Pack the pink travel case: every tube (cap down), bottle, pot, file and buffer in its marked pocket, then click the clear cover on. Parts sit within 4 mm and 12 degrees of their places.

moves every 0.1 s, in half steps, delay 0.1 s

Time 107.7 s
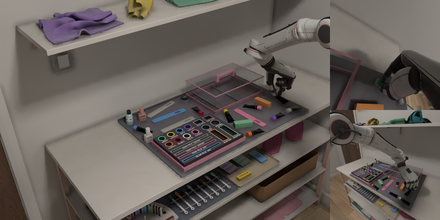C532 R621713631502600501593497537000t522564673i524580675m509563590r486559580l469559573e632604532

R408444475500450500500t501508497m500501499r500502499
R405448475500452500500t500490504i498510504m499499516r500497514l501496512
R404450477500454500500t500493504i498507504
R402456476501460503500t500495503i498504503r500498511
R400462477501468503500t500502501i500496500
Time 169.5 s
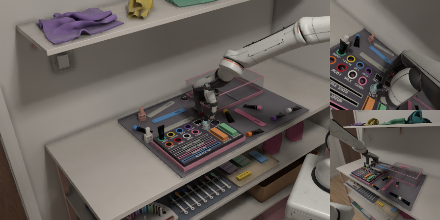C532 R533698572504600501442502582026t521533677i521600679m509561605r486557594l469556585e627585492

hold
hold
R502498501
hold
hold
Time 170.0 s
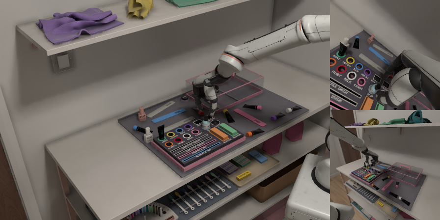C532 R533696571504600501442502582026t521533677i521600679m509561605r486557594l469556585e628585492

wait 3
R502500501
hold
hold
R500498500
hold
Rt500495501i500506501
Rt500480502i499522502
Rt500464501i500538500
Rt501460498i501538497
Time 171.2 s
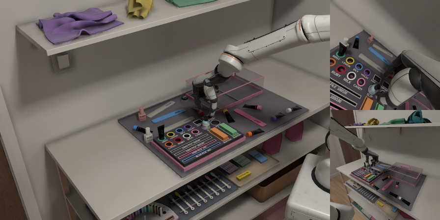C532 R533696572504600501442502582038t521526678i521609680m509562605r486557594l469556585e628585492

Rt500471496i501524495
Rt500486497
hold
hold
R510502503500508500500t500502501i500498501
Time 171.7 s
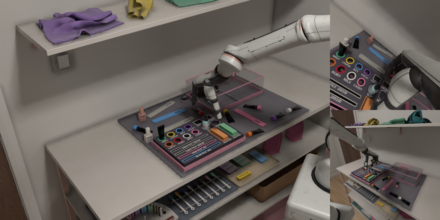C532 R533696572504600501442502582097t521485675i521644678m509562605r486557594l469556585e628585492

R519504507500514500500t500508501i500492500
R527506509500520500500t500511501i500489500
R530508511500524500500t500513501i500489500
R532508512502526501500i500489500
R537508513502528501500i500488500
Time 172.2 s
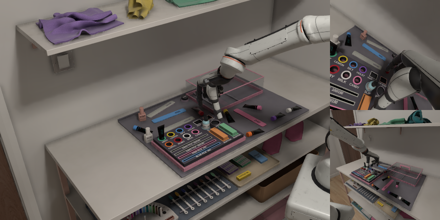C532 R538698574504600500454502589080t521496678i521632678m509562605r486557594l469556585e628585492

R538510514500528500500t500503498i500489500
R537510516500528500500t500509499i500489499
R536510515501528498500t500511500i500488493
R538510514501528498500t500512500i500488486
R537510513501528498500t500512500i502488481
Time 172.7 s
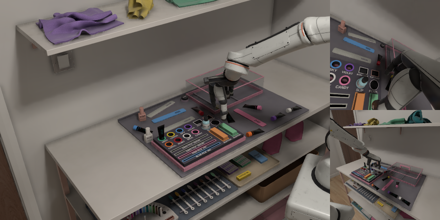C532 R547700578502600499480501598057t521508677i522612676m509562605r486557594l469556585e629585491

R537510513500528500500t500511496i502491486
R536512515500528500500t500509492i501497493
R537512516501530498500t501510484i500498498
R536510515501528498500t501509482i500499500
R537510513501528498500t501508490i500499500
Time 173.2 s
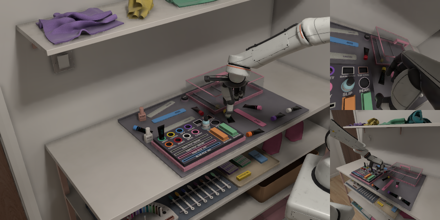C532 R557703581502600499507501600033t522526668i523599656m509562605r486557594l469556585e627585493

R537510513501528498500t499500503i500497499m500500499r500500498l501500499
R536510515500528500500t499497503i500500499m499500500r499500500l501500500
R536510515500528500500t501502495i500501500
R537510513501528498500t502504493r500500501
R537510513501528498500t500502498i500498500r500500499
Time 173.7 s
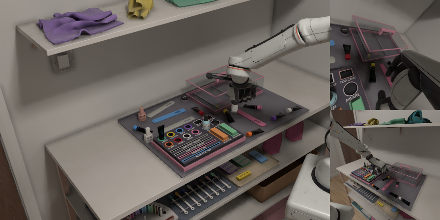C532 R567706585500600498533501594027t522531659i524598656m508562605r486557594l470556585e625586495

R537510513501528498500t500503500i501494499m501500496r500500496l500500497
R537512513500530500500t500501499i500500501m501500500r500500501l500499500
R536512515500528500500i500502501m500500501r500500501
R536510515501528498500r500500502
R537510513501528498500
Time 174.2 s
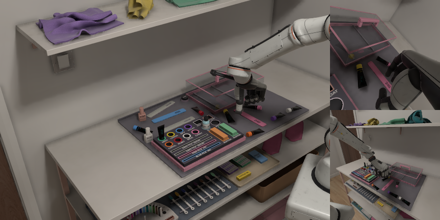C532 R577709589500600499557501582022t523535655i524597657m509561605r486557593l470555584e622587499

R535510512501528498500
R534510513501526498500
R529508510501522498500
R525506508500520500500
R519504507500514500500
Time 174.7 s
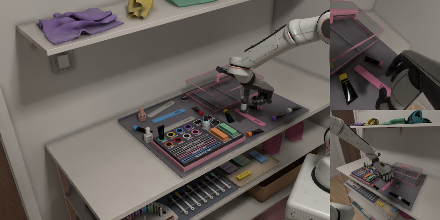C532 R586712593500600499576500565023t523535654i524598657m509561605r486557594l470555585e620588504

R513502506501508498500
R506500501501504498500
hold
hold
hold
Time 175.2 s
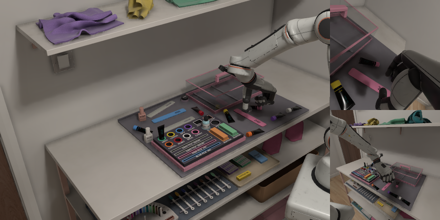C532 R589713594500600500581500559023t523535654i524598657m509561605r486557594l470555585e619589506

hold
R501500498
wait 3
R495522504
R491546511
R494556510
R497550505
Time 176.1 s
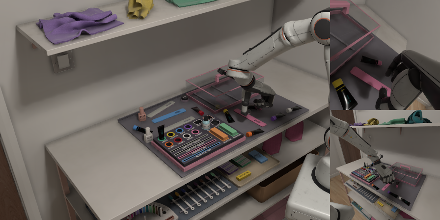C532 R588718595501600499581500559023t523535654i524598657m509561605r486557594l470555585e616590510

R500540500
R501530498502498501500
R503516499
R501506498
hold
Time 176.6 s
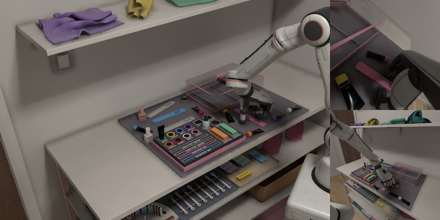C532 R587728596501600500580499559023t523535654i524597655m509561605r486557594l470555585e612593514

Ri499502501
Rt501504500i500499501
Rt501506500i500497501
hold
Ri500497501
Ri500497501
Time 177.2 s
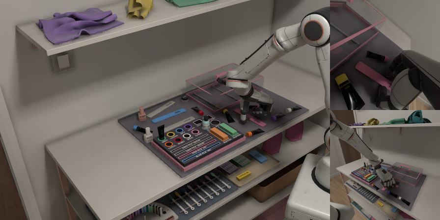C532 R587728596500600501580499560017t524540654i524595655m509561605r486557594l470555585e612593514

Rt500501500i500497501
Rt500502500i500497501
Rt500503500i500497501
Ri500497501
Rt500503500i500497501
Ri500497501
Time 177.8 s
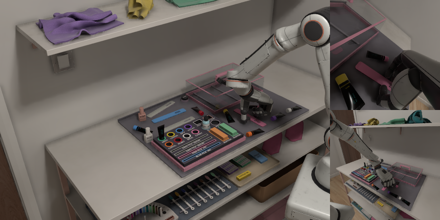C532 R587728596500600500580499560011t524544654i525591655m509561605r486557594l470555585e612593514

Rt500502500i500497501
Rt500502500i500497501
Rt500499500i500500501
Rt500502498i500497499m500501497r500501497l501501497
Rt501505497i501495498m500500495r500500496l501501496
Rr500500496
Rt501507498i501494499m500500495r500500496l501501496
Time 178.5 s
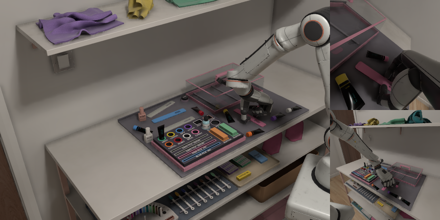C532 R587728596500600500580500560009t525545654i525589655m509562601r486557590l470556581e612593514

Rt500506498m500500496r500500496
Rm500500496r500501496l501501497
Rm500500496r500501496l500501497
R501500498m500500496r500501496l500501497
R501486498m500500496r500501496l500501497
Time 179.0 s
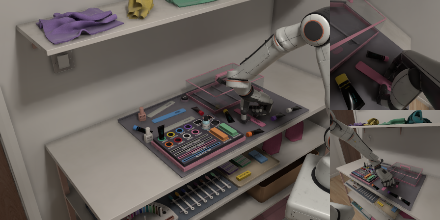C532 R587728596500600500580500560009t525545654i525589655m509562594r486558584l470558576e612593514

R503466502m500501496r499501497l500501497
R522442518
R542428535500502500500t500507498i501493497m500502498r499502498l500501498
R556426546
R561426553
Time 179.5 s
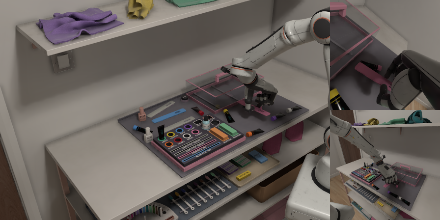C532 R593715601500600500581500559009t525545654i525588656m509563589r486559580l469559572e617590510

R558430558500502500500
R550434565
R527448579501502498500
R502466593
R477488600501502498500
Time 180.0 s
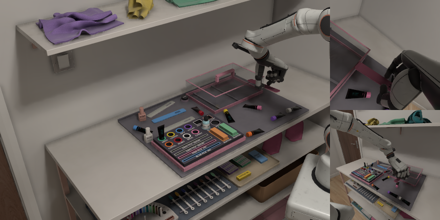C532 R605698620499600499582501558009t525546654i525588656m509564589r485560580l469559572e623590511

R461502596
R459516583503502499500
R463524569
R477530542
R491530515
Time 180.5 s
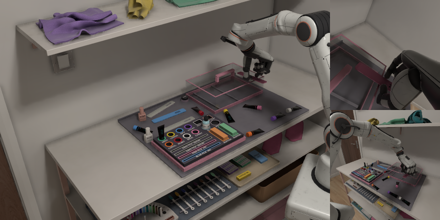C532 R596701643500600498582501557009t525546654i525588656m509564589r485560580l469559572e614601532

R497520501
hold
hold
hold
hold
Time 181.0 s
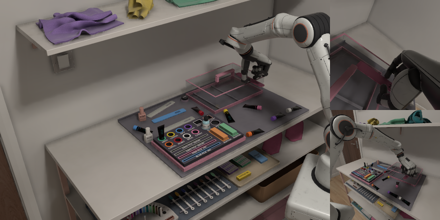C532 R595705644500600500582500557009t525546654i525588656m509564589r485560580l469559572e613603534

hold
Rt500503499i501496499
Rt499500500i500499500
Rt500499500i500501500
Rt500498500i500502500
Rt500497500i499503500
Rt500496500i499504500
Rt499490501i499510500m500499506r500500504l501498504
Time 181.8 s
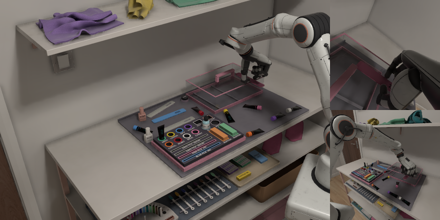C532 R595705644500600500582500557012t525544654i525590656m509564589r485560580l469559572e613603534

Rt499492500i499510500m500499508r500498505l500498504
Rt499494500i499509500m500500508r501496506l501497508
Rt499497500m500500508r500498508l500499505
Rt499499500m500499507l501500505
Rt500501500m500499506r500501505l501500502
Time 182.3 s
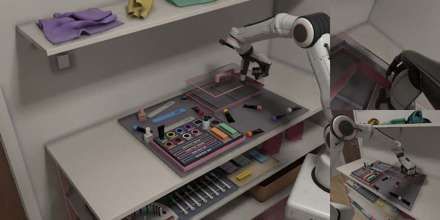C532 R595705644500600500582500557027t524534655i523601656m509563599r486556587l469556580e613603534

R501482498t500501500i500500501r500500503l501500502
R501454498i500499501l500500502
R501434498i500497500m500500501r500500502l500500502
R502436497i500497500l500499502
R501456498i500497500l501499501
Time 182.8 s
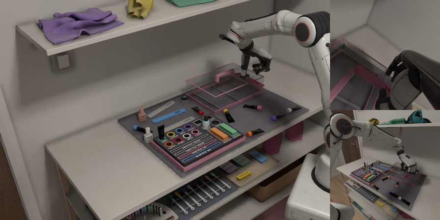C532 R595697644500600500582500557025t524535655i523601657m509562605r486557593l469556583e614601532

R501478498
R501494498
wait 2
Rt500499502i500502503
Rt500492511i498512513
Rt500474521i497530521
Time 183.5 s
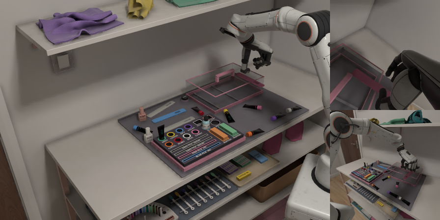C532 R595691644500600500582500557024t524534655i523599657m509562605r486557594l470555584e614600531

Rt502460518i498541515
Rt500463508i501533504
Rt498478500i502515499
Rt497491499i501506499
Rt498496499
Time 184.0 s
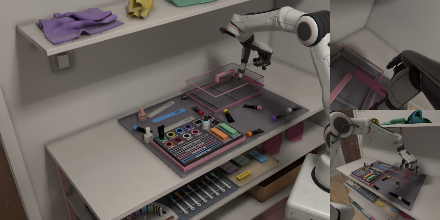C532 R595691644500600500582500557094t524489676i522646677m509562606r486557594l470555584e614600531

hold
hold
R512500496497500505500t500508501i500495501
R524500491493500512500t500513502i500490502
R535502488487502518500t500514501i500489501
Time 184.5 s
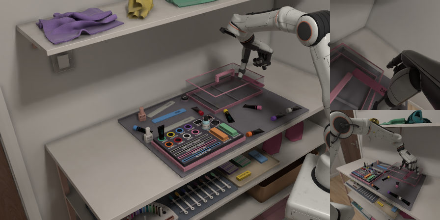C532 R596691643499600499582502557097t522486675i522647677m509562606r486557594l470555584e615600531

R536502487485502521500i500488500
R535502488486500524500i499488500
R534502490486500524500i499488500
R533504492484500523500t499486498i499487500
R530506493483502525500i500488500
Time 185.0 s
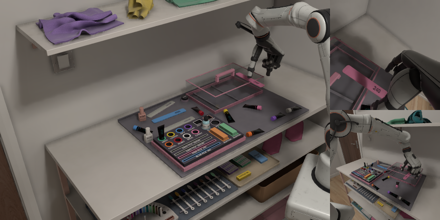C532 R604692640479597486580525554072t522501677i521626678m509562606r486557594l470555584e622598531

R526506495486502524500i500488500
R524506496486502524500i500488500
R521506496486500524500i500488500
R518506497483500525500t500503501i500499500
R515508498483502525500t501509501i501497499m500500498r500500498l500500499
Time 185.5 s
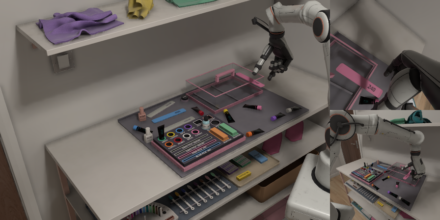C532 R609694638458586472572550548075t521488676i521606678m509562606r486557594l470555584e629601536

R512508500486502524500t500503500i500497500m500500501r500500499l500500501
R511508502486500524500t500505499m500500501
R509508501484500526500t500507499i500497500m500500501r500500501l500500501
R506510501484502526500t500511500i500496500
R506510501484502526500t500512500
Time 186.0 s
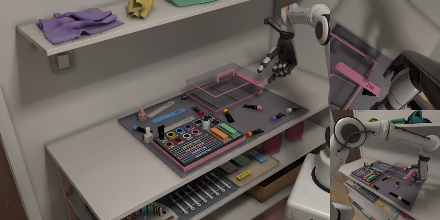C532 R611696638440569460558572538063t521497677i522603678m509562606r486557593l470555585e635608545

R506510501486500524500t500513500
R505510503486500524500t500513500
R503510502484502526500t500513500
R504510500484502526500t500513500
R504510500484502526500t500513500
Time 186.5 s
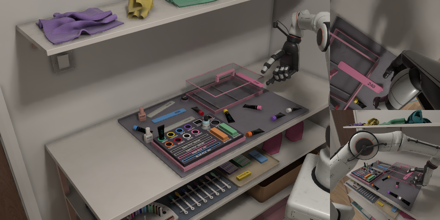C532 R612698639426547453540588525042t521517677i522600678m509562606r486557594l470555585e641618555

R503510502486500524500t500512500
R503510499488500521500t500503499i500495499m500500499r500500499l501500499
R503508499490502517500t500501500i499500500m500501500r499500500
R503504499493502512500t500501500i500499500m500501500
R501502498495500509500t500506499i500496499m500500499r500500499l500500499
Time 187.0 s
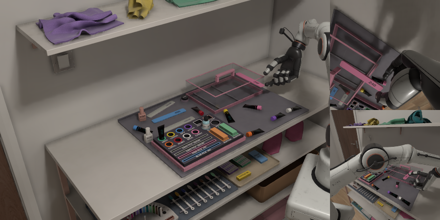C532 R612699639418525449522597513028t521530676i522598678m509562605r486557593l470555584e647631563

R499500497t500501500i500501500m500500501r500500501l500500501
Rt500501500i500499500m500500501r500501500l501500500
Ri500503501r500500501l500500501
hold
hold
Ri499500500l501500500
R499498497
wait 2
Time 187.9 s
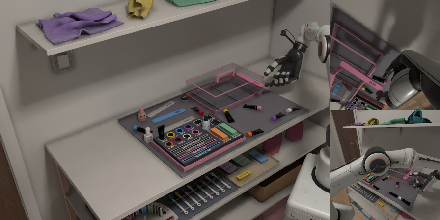C532 R612700639417521448518598511026t521533676i521600678m509562606r486557594l470555585e648633564

R479504499500502500500t500504501i500494500
R458508500500504500500
R451510496t500504500i500493500
R460506490t500506500i500494500
R478502489i500493500
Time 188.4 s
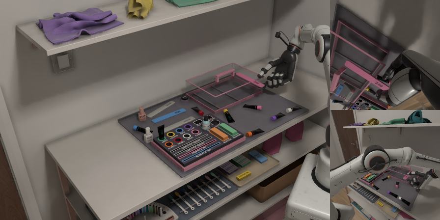C532 R604702639416521450518598510018t522538677i522593679m509562606r486557594l470555585e645632564

Rt500505500i501493500
Rt500505500i501493500
Rt500505500i501493500
Rt500505500i501493500
Rt500506500i501493500
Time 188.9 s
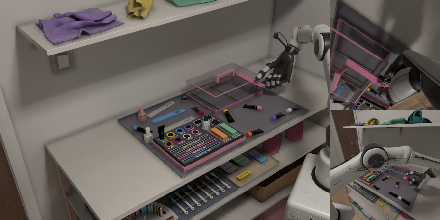C532 R602702638416521450518598510005t522546677i523582679m509562606r486557594l470555585e643630563

Rt500506500i501493500
Rt499506499i500494499
Rt499506499i500496499
Rt500502499i500497499
Rt501506498i502491497m500500498r500501498l500500498
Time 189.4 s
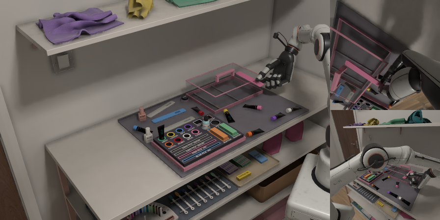C532 R602702638416521450518598510000t521553677i523575679m509562606r486557594l470555585e643630563

Rt502511496i503485495m500499495r500500496l501500496
Rt502515495i503483494r500500496
Rm500500495r500500496l501501496
R499496497m500500495r500500496l501501496
R499482497r500500496
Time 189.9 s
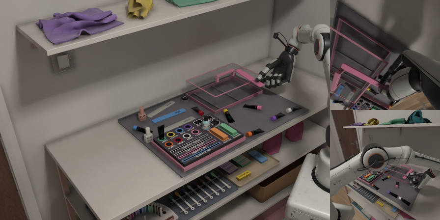C532 R602702638416521450518598510000t522553676i524573678m509562599r486557589l470556580e643630563

R499464495501498498500m500500496r500501496l500501497
R496448472506486490500m500500496r500501496l500501497
R489442444513474478500
R471450420521462469500m500500496r500501496l500501497
R456464403526452464500
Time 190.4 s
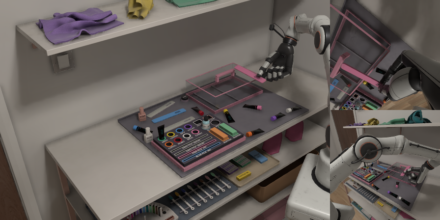C532 R601692630426533442527594520000t522553676i524573678m509562593r486557583l470558575e640621557

R437480396531446465500m500501497r499502498l500501498
R423492395534448467500
R415498393537448469500m500502498r499502499l500501499
R415498393540450473500
R416498391541450478500
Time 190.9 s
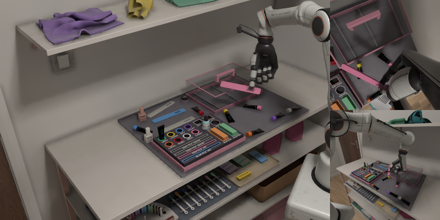C532 R585691602472570434533571562000t522553676i524573678m509564589r486560580l469559573e625597529

R419500390541450483500
R421500387543450486500
R421500387545450492500
R423502388543452498500
R427506393539454500500
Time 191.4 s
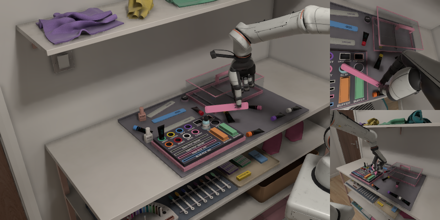C532 R565693574509593465502535594000t522553676i524573678m509564588r486560580l469560572e627586497

R427512397537456504500
R421518399538456507500
R417524405534458509500
R417528413528460512500
R430526434521470512500
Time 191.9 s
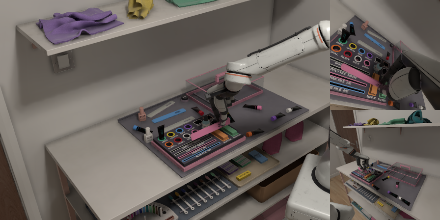C532 R543697549512599507461499592000t521553676i524573678m509564588r486560580l469560572e638585485

R450522456513480510500
R473512479506488506500
R493504496
hold
hold
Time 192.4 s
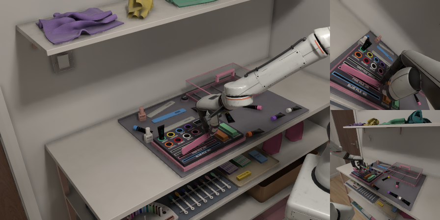C532 R533701541506598518449488585000t521553676i524573678m509564588r486560580l469560572e635585486

hold
hold
R504500505
R503500507
Rt503515495r500501499
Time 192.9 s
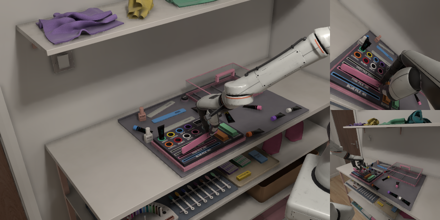C532 R534701542505598517449488585000t521553676i524573678m509564588r486560580l469560572e636585486

hold
hold
R502514501497504498500
R501528503494506499500
R500526504
R500516504
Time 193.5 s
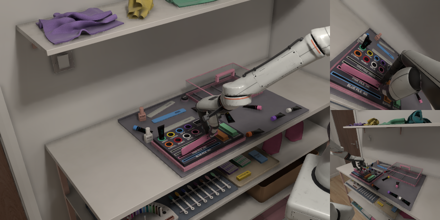C532 R533704542506599514451491587000t522554676i524573678m509564588r486561579l469560572e633585486

R498510503
R497510505
R499508506
R500506504500500500500
R497504505
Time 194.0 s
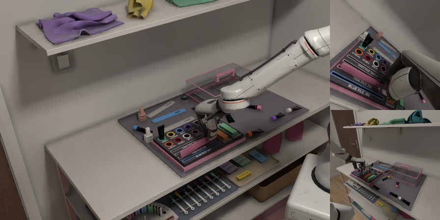C532 R533708543506599514451491587000t522554676i524573678m509564588r486561579l469560572e629585487

R493504508
R496504502
R500506496499500502500
R504506493497500505500
R505508496496500507500
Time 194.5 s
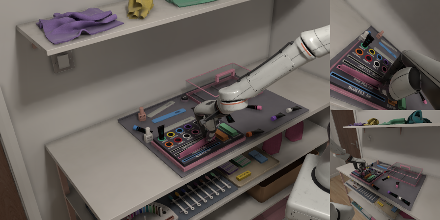C532 R532710544506599513451491587000t522554676i524573678m509564588r486561579l469560572e627585488

R505510499495500509500
R504508500495500509500
R504504500
hold
hold
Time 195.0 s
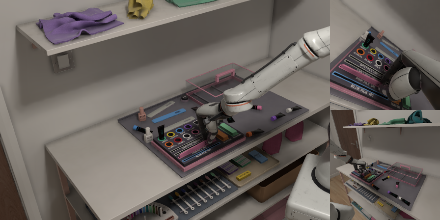C532 R532712543500600510452492587000t522554676i524573678m509564588r486561579l469560572e629585488

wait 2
Rt502507498i501492497
Rt501500500i500499500
Rt500499500i500501500
Rt500498500i500501500
Rt500498500i500502500
Ri499507501
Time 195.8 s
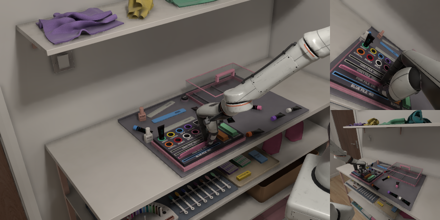C532 R532712543500600510452492587000t521550677i524572678m509564588r486561579l469560572e629585488

Rt500496499i497519501m500498506r500498505l501497503
Ri497522501m500497510l500498504
Rt500497500i499509498m500497511r500496506l501497508
Rt500501501i500499499m500497506r500499508l500500505
Rt500503501i500494500m500499504r500499506l501500503
